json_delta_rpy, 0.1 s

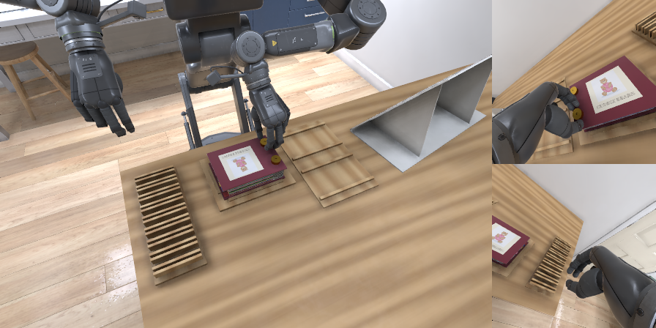R 421 -288 198, 0 0 -100, 100 1 0, 10, tips 15 34 124, 24 59 125, 7 59 125, -10 40 66, -22 39 60. L 432 17 61, 2 1 -100, -97 -26 -2, 28, tips 15 -25 125, 23 -68 125, 7 -68 125, -10 -40 66, -21 -39 60. Base. Camera 863 -176 556, -59 19 -79, 31 95 0

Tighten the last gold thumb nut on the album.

{"right": {"position": {"x": 0.0, "y": -0.4, "z": -0.1}, "grip": 0.10}, "left": {"position": {"x": 0.4, "y": -0.4, "z": 0.1}, "rotation": {"roll": -0.1, "pitch": 0.0, "yaw": -0.5}, "grip": 0.24, "thumb": {"thumb_x": 0.1, "thumb_y": -3.1, "thumb_z": 0.0}, "index": {"index_x": 0.0, "index_y": 2.0, "index_z": 0.0}, "middle": {"middle_x": 0.0, "middle_y": 2.5, "middle_z": 0.0}}}
